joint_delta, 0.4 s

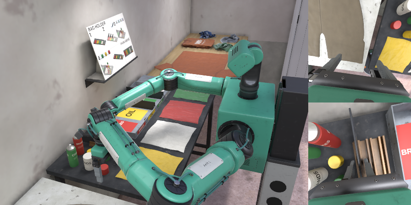R joints 94 0 -105 59 -97 69 -118, 760 63 51, 34 0 -94, 0 -100 0, 28. L joints 131 71 -117 110 106 -98 36, 495 425 228, 0 0 -100, 0 -100 0, 110. Torso joints 553. Base. Camera 29 1098 922, 33 -82 -47, -93 -36 -3

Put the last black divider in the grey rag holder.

R500498500496501501498484 B500500500
